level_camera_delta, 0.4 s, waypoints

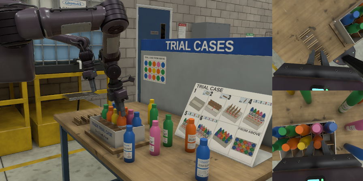R -68 323 1103, 18 98 12, 56 0 -83, 25. L -251 272 1423, 21 98 -3, -14 0 -99, 18. Base. Camera 1290, 0 19 98, 100 -1 0

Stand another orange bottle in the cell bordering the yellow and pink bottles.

R500499500500500500515 L500500500 B500500500
